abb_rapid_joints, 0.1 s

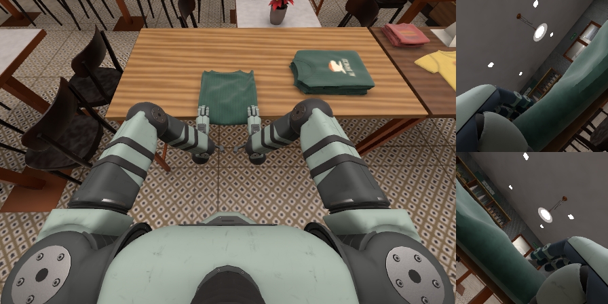R joints 89 0 28 89 45 95 17, 593 -99 801, 83 2 -55, 55 1 83, 81, tips 12 -10 103, 18 87 105, 3 89 106, -11 89 102. L joints 87 0 32 87 55 94 23, 595 95 799, 83 0 -57, -57 0 -83, 81, tips 12 9 103, 18 -87 105, 3 -88 105, -11 -89 103. Torso joints 686. Base. Head 0 63. Camera 119 0 1398, 45 0 -89, 0 -100 0
T_ROB_R: MoveAbsJ [88.7,-0.1,27.9,89.4,44.9,94.6,16.8], vmax, fine, tool0;
T_ROB_R: g_MoveTo 80.6;
T_ROB_R: Set_thumb [12.3,-9.7,103.5];
T_ROB_R: Set_index [17.6,86.8,105.0];
T_ROB_R: Set_middle [3.2,88.8,105.5];
T_ROB_R: Set_ring [-10.8,89.4,102.4];
T_ROB_L: MoveAbsJ [86.5,-0.3,32.0,86.6,54.6,93.7,22.6], vmax, fine, tool0;
T_ROB_L: g_MoveTo 80.6;
T_ROB_L: Set_thumb [12.4,9.2,103.4];
T_ROB_L: Set_index [17.9,-87.1,104.9];
T_ROB_L: Set_middle [2.9,-88.3,105.0];
T_ROB_L: Set_ring [-10.8,-89.0,102.5];
Set_torso [685.8];
Set_base [0.0,0.0,0.0];
Set_head [-0.1,63.0];

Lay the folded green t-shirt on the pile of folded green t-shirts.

T_ROB_R: MoveAbsJ [89.1,-2.0,25.9,86.9,43.9,91.6,17.8], vmax, fine, tool0;
T_ROB_R: Set_thumb [12.4,-9.8,103.8];
T_ROB_R: Set_index [17.6,88.6,105.0];
T_ROB_R: Set_middle [3.2,89.1,105.5];
T_ROB_R: Set_ring [-10.8,89.9,102.4];
T_ROB_L: MoveAbsJ [87.3,-2.6,29.0,84.1,53.1,90.3,23.9], vmax, fine, tool0;
T_ROB_L: Set_thumb [12.4,10.8,102.7];
T_ROB_L: Set_index [17.9,-89.1,103.9];
T_ROB_L: Set_middle [3.0,-88.5,105.0];
T_ROB_L: Set_ring [-11.0,-89.7,102.5];
